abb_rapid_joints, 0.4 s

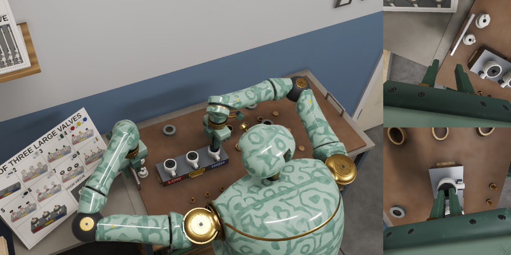R joints 123 11 -92 100 -108 106 -43, 459 18 112, 0 1 -100, -99 -14 -1, 10. L joints 123 73 -84 119 154 -134 111, 443 344 146, 0 0 -100, 22 -98 0, 35. Torso joints 177. Base. Camera -351 480 1348, 58 -26 -78, -40 -91 1
T_ROB_R: MoveAbsJ [123.2,10.6,-92.2,99.7,-107.8,106.4,-43.1], vmax, fine, tool0;
T_ROB_R: g_MoveTo 9.5;
T_ROB_L: MoveAbsJ [122.6,72.5,-84.4,118.8,154.1,-134.1,110.7], vmax, fine, tool0;
T_ROB_L: g_MoveTo 34.9;
Set_torso [177.0];
Set_base [0.0,0.0,0.0];

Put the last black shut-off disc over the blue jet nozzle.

T_ROB_R: MoveAbsJ [122.4,10.3,-92.6,99.8,-108.3,105.7,-42.4], vmax, fine, tool0;
T_ROB_R: g_MoveTo 0.1;
Set_base [0.0,-0.2,0.0];
